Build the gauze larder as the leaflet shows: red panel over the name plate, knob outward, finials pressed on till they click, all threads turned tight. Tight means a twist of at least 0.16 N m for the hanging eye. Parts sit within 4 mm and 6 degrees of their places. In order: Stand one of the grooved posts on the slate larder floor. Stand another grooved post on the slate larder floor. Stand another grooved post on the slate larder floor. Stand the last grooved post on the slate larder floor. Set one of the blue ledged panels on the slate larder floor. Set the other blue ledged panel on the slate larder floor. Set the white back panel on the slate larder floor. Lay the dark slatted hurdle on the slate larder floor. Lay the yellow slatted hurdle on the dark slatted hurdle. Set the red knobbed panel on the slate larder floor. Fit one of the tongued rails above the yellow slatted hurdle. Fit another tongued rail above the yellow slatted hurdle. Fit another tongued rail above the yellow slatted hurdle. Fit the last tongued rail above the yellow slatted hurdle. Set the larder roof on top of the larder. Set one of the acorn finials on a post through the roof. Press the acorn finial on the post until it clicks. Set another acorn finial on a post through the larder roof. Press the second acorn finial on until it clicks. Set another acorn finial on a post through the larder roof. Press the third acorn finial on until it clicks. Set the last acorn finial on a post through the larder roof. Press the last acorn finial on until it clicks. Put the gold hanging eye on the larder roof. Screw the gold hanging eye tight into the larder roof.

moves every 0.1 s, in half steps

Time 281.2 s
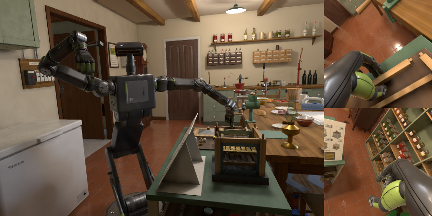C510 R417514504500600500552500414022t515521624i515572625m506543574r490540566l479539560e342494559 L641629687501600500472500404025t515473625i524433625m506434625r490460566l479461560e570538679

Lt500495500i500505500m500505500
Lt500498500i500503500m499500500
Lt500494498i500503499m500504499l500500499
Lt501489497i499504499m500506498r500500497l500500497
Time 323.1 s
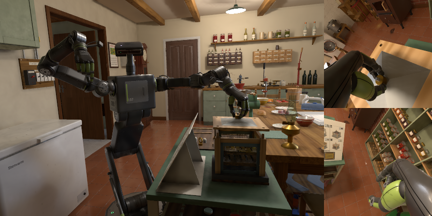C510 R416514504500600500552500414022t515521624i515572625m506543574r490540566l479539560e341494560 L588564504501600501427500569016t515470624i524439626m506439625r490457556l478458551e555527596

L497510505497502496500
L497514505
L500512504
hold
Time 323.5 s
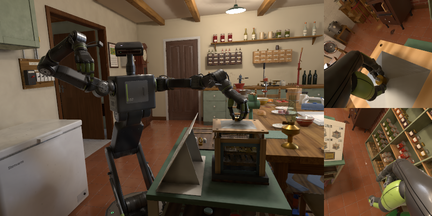C510 R416514504500600500552500414022t515521624i515572625m506543574r490540566l479539560e341494560 L587567504502600500428502569016t515470624i524439626m506439625r490457556l478458551e557530598

hold
L498494504
hold
L500496504
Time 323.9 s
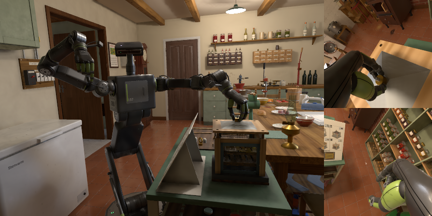C510 R416514504500600500552500414022t515521624i515572625m506543574r490540566l479539560e341494560 L587567504502600500428502569016t515470624i524439626m506439625r490457556l478458551e557530598

L500500504
L500504504499500497500
L500506504t501483495m500505498
L500506504
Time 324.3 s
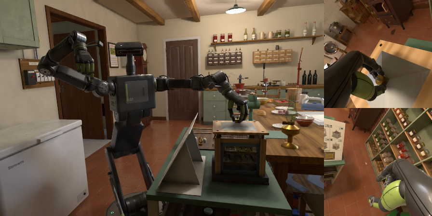C510 R416514504500600500552500414022t515521624i515572625m506543574r490540566l479539560e341494560 L587569504503600500428503569016t515470624i524439626m506439625r490457556l478458551e557531598

L500502504
hold
hold
L499502502502498501500
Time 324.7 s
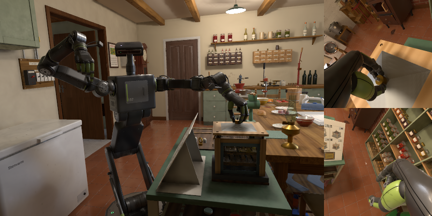C510 R416514504500600500552500414022t515521624i515572625m506543574r490540566l479539560e341494560 L587570504503600500428503569016t515470624i524439626m507438625r490457556l478458551e557531598

L499510502
L498514504
L500512504501498498500
hold
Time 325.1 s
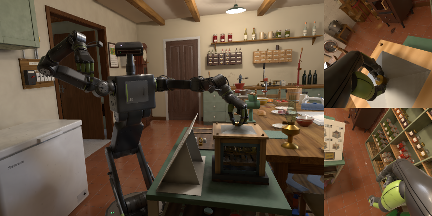C510 R416514504500600500552500414022t515521624i515572625m506543574r490540566l479539560e341494560 L587573504503600501427502568016t515470624i524439626m507438625r490457556l478458551e556533597

L500498504500500500500
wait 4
L500498504
hold
hold
L500500504t501491498i499505499m500503499
Lt500501500i500501500m500501500
Lt500502500i500498500m500498500
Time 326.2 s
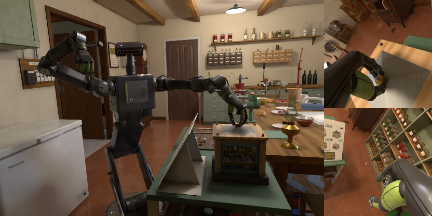C510 R416514504500600500552500414022t515521624i515572625m506543574r490540566l479539560e341494560 L587574504503600501427502568017t515470624i524439626m507438625r490457556l478458551e556533598

Lt500504500i500496500m500496500
Lt500510500i500488500m500489500r500501502l500501501
Lt500511500i499484499m500486500r500503503l501503503
Lm500490500r500502506l500501504
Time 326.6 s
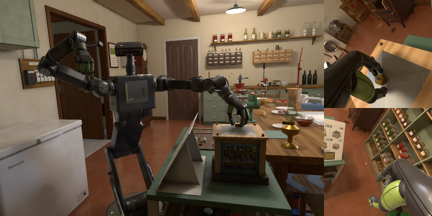C510 R416514504500600500552500414022t515521624i515572625m506543574r490540566l479539560e341494560 L587574505503600501427502568037t515479625i524427626m507427625r490459558l478459552e556533597

L501498503i500496499m500496500r500501504l500501503
Lt500501500r500500503l500500506
Lr500500502
Lr500500502
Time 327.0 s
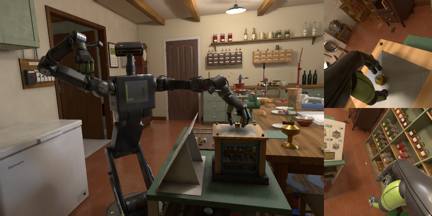C510 R416514504500600500552500414022t515521624i515572625m506543574r490540566l479539560e341494560 L587574505503600501427502568045t515483624i524423625m507423625r490460563l478461558e556533597

Lr500500502
Lr500500502
Lr500500502
hold
L501484503t500496500i500504500m500504500
L501458503
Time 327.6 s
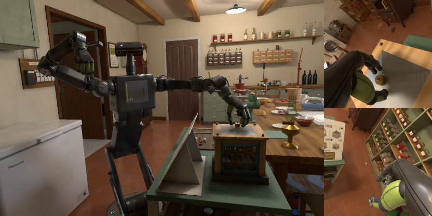C510 R416514504500600500552500414022t515521624i515572625m506543574r490540566l479539560e341494560 L587574505503600501427502568045t515483624i524423625m507424625r490460566l478460559e556533597

L500432504t501498500i500500501m500501500
L500418504t501493499i499502500m500503499r500500499l501500499
L499432522500508500500t501500500i499500500m500501500r500500501l501501500
L497468557500520500500t500495499i500503499m500503499r500499500e551492566
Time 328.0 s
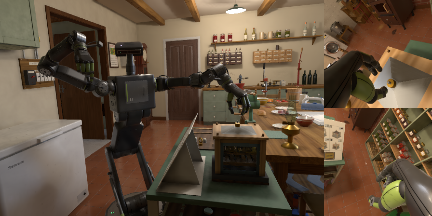C510 R416514504500600500552500414022t515521624i515572625m506543574r490540566l479539560e341494560 L587559506504600501428502570035t515477624i523427625m507428625r490460565l479461559e556526598

L501504591499530502500t500502500i501501500m500500501r500500501e577514611
L501536614501538503500
L498554619501542503500
L495560620501542503500
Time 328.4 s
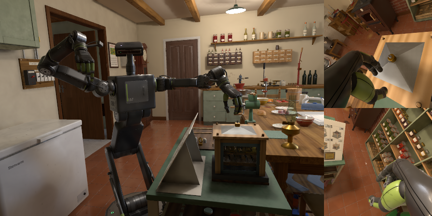C510 R417514504500600500552500414022t515521624i515572625m506543574r490540566l479539560e342494560 L587563524504600500445502584035t515478624i524428625m507428626r490460566l479461559e572532624

L492560618501542503500
L486560615501544503500
L480562614501544503500
L474562613501544503500
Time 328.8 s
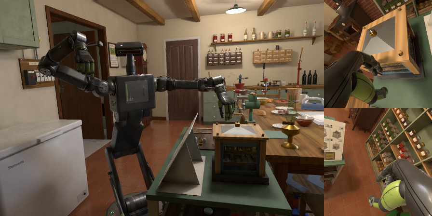C510 R416514504500600500552500414022t515521624i515572625m506543574r490540566l479539560e342494559 L585575548503600499474502596036t515478624i524428625m507428626r490460566l479461559e576538651

L465564613501544503500
L457564611501546503500
L448562606503546504500
L440562600503544504500
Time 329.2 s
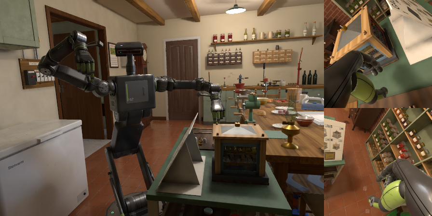C510 R417514504500600500552500414022t515521624i515572625m506543574r490540566l479539560e342494559 L578589572502600499506501600036t515478624i524428625m507428626r490460566l479461559e572538673

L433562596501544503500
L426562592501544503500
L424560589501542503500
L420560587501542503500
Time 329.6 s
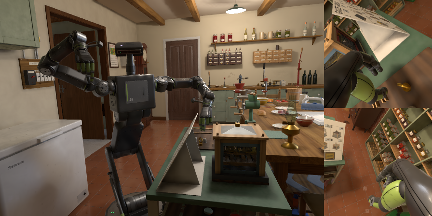C510 R416514504500600500552500414022t515521624i515572625m506543574r490540566l479539560e342494559 L561604594501600499541500591036t515478624i524428625m507428626r490460566l479461559e567534687

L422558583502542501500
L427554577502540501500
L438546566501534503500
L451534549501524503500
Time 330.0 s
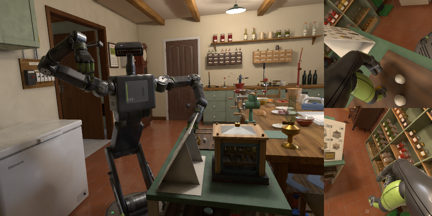C510 R416514504500600500552500414022t515521624i515572625m506543574r490540566l479539560e342494559 L546616610500600499565500576036t515478624i524428625m507428626r490460566l479461559e564530692

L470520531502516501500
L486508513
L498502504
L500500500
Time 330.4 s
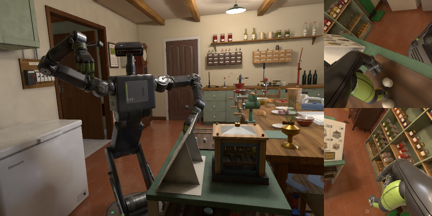C510 R416514504500600500552500414022t515521624i515572625m506543574r490540566l479539560e342494559 L542618614500600500570500571036t515478624i524428625m507428626r490460566l479461559e564530692

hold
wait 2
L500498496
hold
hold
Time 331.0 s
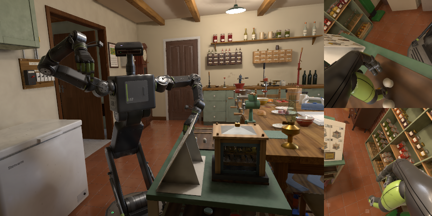C510 R416514504500600500552500414022t515521624i515572625m506543574r490540566l479539560e342494559 L542618614500600500570500571036t515478624i524428625m507428626r490460566l479461559e564530692

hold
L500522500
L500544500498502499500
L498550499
